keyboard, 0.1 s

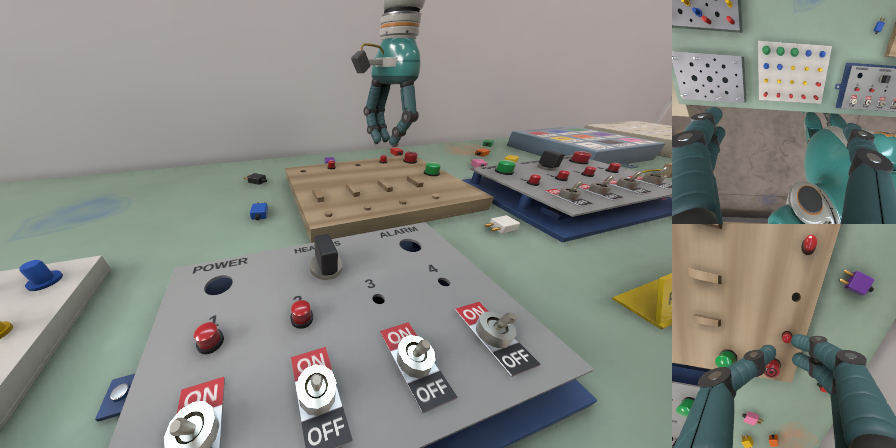R 99 109 476, 0 100 0, -54 0 84, 17, tips 0 -17 145, 12 16 147, -12 16 147. L -360 -208 4, 0 100 0, 95 0 30, 126, tips 0 75 145, 12 -74 147, -12 -74 147. Base. Head -18 33. Camera 184, 0 55 84, 100 0 0

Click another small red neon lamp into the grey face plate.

R> f2 x1
